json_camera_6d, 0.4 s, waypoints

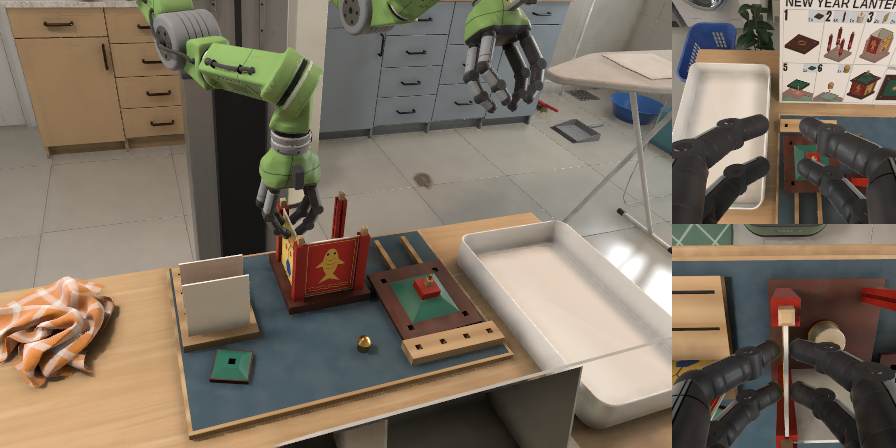R -80 1 897, -7 80 59, 94 -15 31, 5, tips 18 -10 146, 18 12 146, -18 11 145, -18 -9 145. L 258 -187 786, 15 99 -4, -94 13 -31, 22, tips 18 18 146, 18 -19 146, -18 -19 146, -18 19 146. Base. Camera 679, 8 -81 -59
{"right": {"position": [-0.080, 0.001, 0.897], "rotation": [-0.344, -0.577, 0.741, 0.937, -0.155, 0.314], "gripper": 0.005, "thumb": [0.018, -0.010, 0.146], "index": [0.018, 0.012, 0.146], "middle": [-0.018, 0.011, 0.145], "ring": [-0.018, -0.009, 0.145]}, "left": {"position": [0.258, -0.187, 0.786], "rotation": [0.302, -0.086, -0.950, -0.942, 0.130, -0.311], "gripper": 0.022, "thumb": [0.018, 0.018, 0.146], "index": [0.018, -0.019, 0.146], "middle": [-0.018, -0.019, 0.146], "ring": [-0.018, 0.019, 0.146]}, "base": [0.000, 0.000, 0.000]}

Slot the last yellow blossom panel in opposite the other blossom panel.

{"right": {"position": [-0.080, 0.000, 0.896], "rotation": [-0.344, -0.577, 0.741, 0.937, -0.155, 0.315], "gripper": 0.014, "thumb": [0.018, -0.015, 0.146], "index": [0.018, 0.015, 0.146], "middle": [-0.018, 0.015, 0.147], "ring": [-0.018, -0.015, 0.147]}, "left": {"position": [0.258, -0.187, 0.786], "rotation": [0.301, -0.085, -0.950, -0.942, 0.131, -0.310], "gripper": 0.022, "thumb": [0.018, 0.018, 0.146], "index": [0.018, -0.019, 0.146], "middle": [-0.018, -0.019, 0.146], "ring": [-0.018, 0.019, 0.146]}, "base": [0.000, 0.000, 0.000]}
